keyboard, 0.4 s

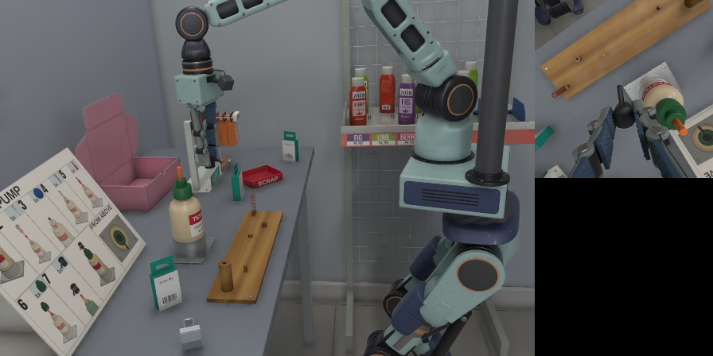R -156 356 1068, 0 100 0, -44 0 -90, 23. Base. Camera 574, -3 37 93, 100 7 0

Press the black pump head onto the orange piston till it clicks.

> a48 r30 s30 k1 q20 x11
